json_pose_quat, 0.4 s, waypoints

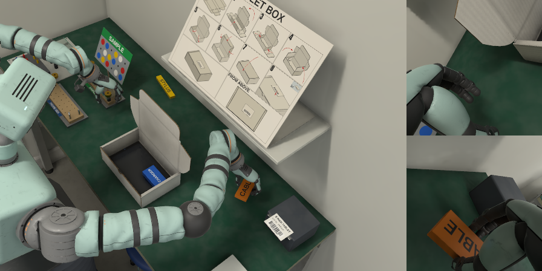R 666 -294 54, 0 0 -100, 40 -92 0, 34, tips 13 16 104, 18 63 105, 4 63 106. L 489 236 117, -7 3 -100, -92 38 8, 46, tips 13 -10 104, 18 -68 106, 3 -68 106. Base. Camera 11 -763 1216, 45 47 -76, 77 -63 6
{"right": {"position": [0.666, -0.294, 0.054], "rotation": [0.001, 0.979, 0.205, -0.001], "gripper": 0.034, "thumb": [0.013, 0.016, 0.104], "index": [0.018, 0.063, 0.105], "middle": [0.004, 0.063, 0.106]}, "left": {"position": [0.489, 0.236, 0.117], "rotation": [0.023, 0.554, -0.832, -0.031], "gripper": 0.046, "thumb": [0.013, -0.010, 0.104], "index": [0.018, -0.068, 0.106], "middle": [0.003, -0.068, 0.106]}, "base": [0.000, 0.000, 0.000]}

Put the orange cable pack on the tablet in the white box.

{"right": {"position": [0.553, -0.315, 0.091], "rotation": [0.000, 0.910, 0.415, -0.001], "gripper": 0.020, "thumb": [0.014, 0.033, 0.101], "index": [0.018, 0.051, 0.103], "middle": [0.004, 0.057, 0.104]}, "left": {"position": [0.605, 0.243, 0.102], "rotation": [0.024, 0.643, -0.765, -0.026], "gripper": 0.041, "thumb": [0.013, -0.012, 0.104], "index": [0.018, -0.067, 0.105], "middle": [0.003, -0.066, 0.105]}}
